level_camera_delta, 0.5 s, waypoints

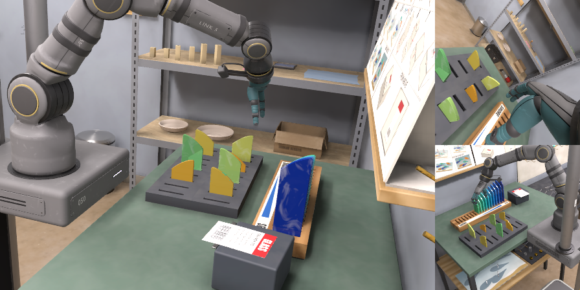R 122 305 1081, 14 99 -7, 17 5 98, 74, tips 12 -4 105, 18 82 105, 3 83 105. Base. Camera 498, 3 34 94, 100 -8 0

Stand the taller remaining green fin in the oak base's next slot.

R444501517502433511501t500500500i500500500m500500500 B500500500
